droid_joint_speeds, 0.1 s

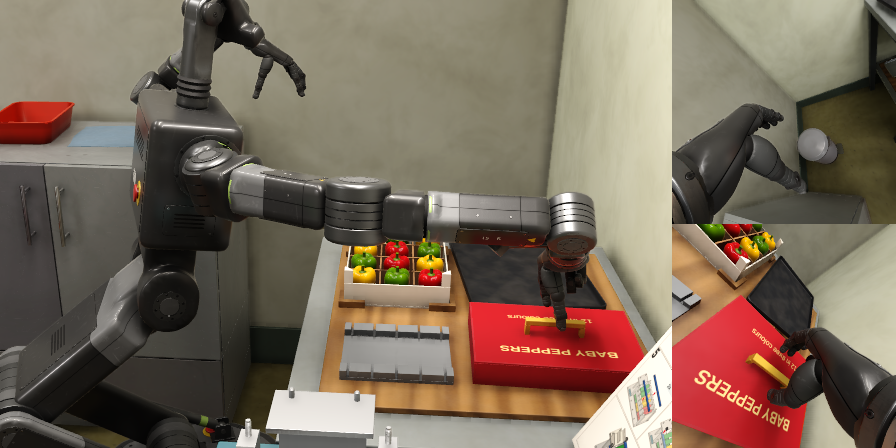R joints 114 63 -112 43 139 -82 -97, 549 -543 896, 17 -5 -98, 36 93 2, 64, tips 15 8 124, 24 86 125, 6 89 125, -10 41 66, -21 39 59. L joints -44 80 102 123 96 -99 24, 324 431 1051, 0 0 -100, -100 0 0, 96, tips 15 12 123, 21 -106 124, 4 -106 125, -13 -107 122, -28 -104 102. Torso joints 183. Base. Camera -146 -1572 1517, 28 89 -37, 96 -29 1

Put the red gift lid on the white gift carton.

[-0.10, -0.02, 0.03, -0.02, 0.02, 0.05, -0.04, 0.57, 0.000, 0.043, 0.000, 0.000, -0.035, -0.001, 0.000, -0.036, 0.000, 0.000, 0.000, 0.000, 0.000, 0.000, 0.000, 0.00, 0.00, 0.00, 0.00, 0.00, 0.00, 0.00, 0.00, 0.000, 0.000, 0.000, 0.000, 0.000, 0.000, 0.000, 0.000, 0.000, 0.000, 0.000, 0.000, 0.000, 0.000, 0.000, 0.000, 0.000, 0.000, 0.00]
